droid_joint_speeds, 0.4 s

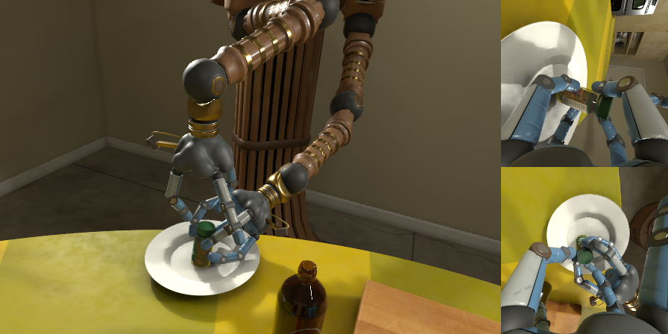R joints -7 104 113 78 -110 -71 -168, 731 -566 156, 0 0 -100, -24 97 0, 52, tips 0 -36 179, 146 0 157, 0 36 179, -146 0 158. L joints -31 58 -49 33 -86 20 -12, 736 -562 63, 28 -90 -34, 77 -1 64, 47, tips 0 32 178, 31 6 176, -7 -35 176, -36 0 178. Torso joints 405. Camera 1403 -746 614, -82 35 -45, 36 93 7

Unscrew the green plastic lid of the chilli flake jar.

[-0.02, -0.02, -0.05, 0.03, 0.05, -0.03, 0.57, 0.74, 0.000, 0.002, 0.000, 0.000, 0.000, 0.000, 0.001, -0.003, 0.001, 0.000, 0.000, 0.000, 0.10, 0.12, -0.47, 0.17, -0.58, 0.03, 0.93, 0.83, 0.000, 0.003, 0.004, 0.003, 0.000, 0.000, -0.004, -0.002, 0.000, 0.002, -0.009, -0.001, 0.001]
